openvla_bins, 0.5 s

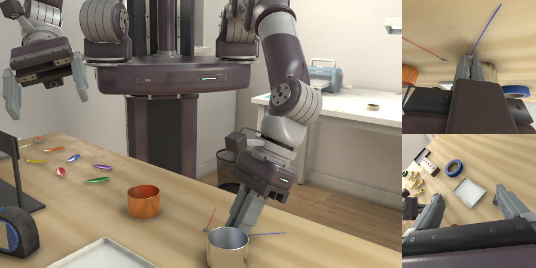R -236 -53 562, 31 73 -61, -95 28 -15, 94. L 58 154 589, -41 91 7, 44 26 -86, 9. Camera 341, 2 -96 -29

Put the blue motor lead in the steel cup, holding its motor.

128 128 128 128 128 128 255 125 79 109 106 110 110 1
